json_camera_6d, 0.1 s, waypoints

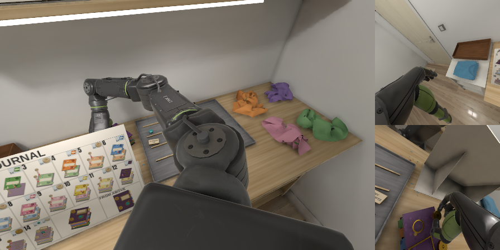R -324 62 709, 0 66 75, 13 74 -66, 11, tips 17 29 107, 18 65 108, 6 45 63, -10 43 55, -22 42 51. L -516 192 -55, 0 71 70, 97 18 -18, 96, tips 15 12 123, 21 -106 124, 4 -106 125, -13 -107 122, -28 -104 102. Base. Head -75 45. Camera 623, 0 -71 -70
{"right": {"position": [-0.324, 0.062, 0.709], "rotation": [0.992, -0.092, 0.087, 0.127, 0.744, -0.656], "gripper": 0.011, "thumb": [0.017, 0.029, 0.107], "index": [0.018, 0.065, 0.108], "middle": [0.006, 0.045, 0.063], "ring": [-0.010, 0.043, 0.055], "little": [-0.022, 0.042, 0.051]}, "left": {"position": [-0.516, 0.192, -0.055], "rotation": [0.258, -0.680, 0.687, 0.966, 0.181, -0.183], "gripper": 0.096, "thumb": [0.015, 0.012, 0.123], "index": [0.021, -0.106, 0.124], "middle": [0.004, -0.106, 0.125], "ring": [-0.013, -0.107, 0.122], "little": [-0.028, -0.104, 0.102]}, "base": [0.000, 0.000, 0.000], "head": [-1.309, 0.779]}

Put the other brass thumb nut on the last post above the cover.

{"right": {"position": [-0.324, 0.065, 0.711], "rotation": [0.992, -0.091, 0.089, 0.127, 0.736, -0.665], "gripper": 0.000, "thumb": [0.018, 0.033, 0.104], "index": [0.019, 0.058, 0.105], "middle": [0.006, 0.044, 0.063], "ring": [-0.011, 0.044, 0.055], "little": [-0.021, 0.042, 0.051]}, "left": {"position": [-0.516, 0.191, -0.054], "rotation": [0.258, -0.680, 0.686, 0.966, 0.182, -0.183], "gripper": 0.096, "thumb": [0.015, 0.012, 0.123], "index": [0.021, -0.106, 0.124], "middle": [0.004, -0.106, 0.125], "ring": [-0.013, -0.107, 0.122], "little": [-0.028, -0.104, 0.102]}, "base": [0.000, 0.000, 0.000], "head": [-1.306, 0.778]}
